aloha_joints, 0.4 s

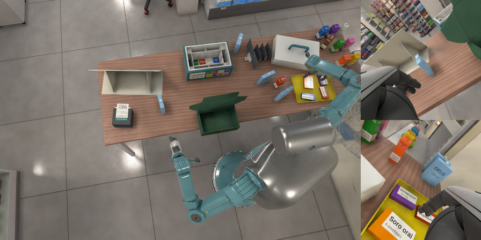R joints 30 93 -50 92 66 -90 140, 271 -658 881, 0 0 -100, -69 -72 0, 85, tips 15 -4 124, 21 94 128, 4 98 125. L joints 6 47 21 131 58 -88 6, 418 361 981, 8 -3 -100, -96 26 -8, 96, tips 15 12 123, 21 -106 124, 4 -106 125. Torso joints 302. Base. Camera 221 487 2278, 23 -18 -96, -60 -80 0
[0.109, 0.818, 0.369, 2.282, 1.017, -1.530, 0.096, 1.00, 0.015, 0.012, 0.123, 0.021, -0.106, 0.124, 0.004, -0.106, 0.125, 0.518, 1.629, -0.870, 1.614, 1.157, -1.568, 2.445, 0.89, 0.015, -0.004, 0.124, 0.021, 0.094, 0.128, 0.004, 0.098, 0.125, 0.302, 0.000, 0.000, 0.000]

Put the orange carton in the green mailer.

[0.109, 0.818, 0.369, 2.282, 1.017, -1.530, 0.096, 1.00, 0.015, 0.012, 0.123, 0.021, -0.105, 0.124, 0.004, -0.106, 0.125, 0.497, 1.587, -0.888, 1.541, 1.131, -1.515, 2.424, 0.90, 0.015, -0.005, 0.124, 0.021, 0.100, 0.126, 0.004, 0.098, 0.125, 0.302, 0.000, 0.000, 0.000]
